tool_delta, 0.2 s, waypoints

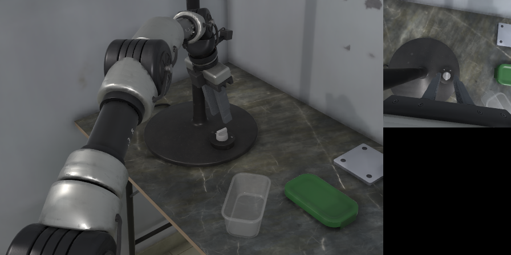R 34 723 1144, 20 97 13, 57 0 -82, 40. Camera 838, -3 55 83, 100 6 0

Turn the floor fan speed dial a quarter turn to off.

R498499509500501500490
